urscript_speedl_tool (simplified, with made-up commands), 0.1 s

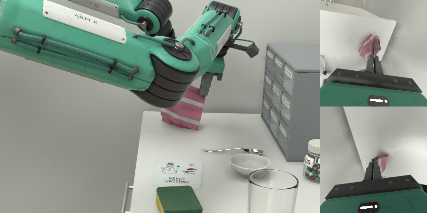R 120 335 1317, -11 90 41, 2 41 -91, 3. L 46 320 1314, 28 87 40, 0 -42 91, 3. Camera 440, 1 28 96, 100 -2 0

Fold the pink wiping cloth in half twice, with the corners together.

right: speedl(in_tool([-0.002, -0.047, -0.019, 0.00, 0.00, 0.00]), a=5)
right: rq_move(244)
left: speedl(in_tool([0.004, 0.036, -0.001, 0.00, 0.00, 0.00]), a=5)
left: rq_move(255)
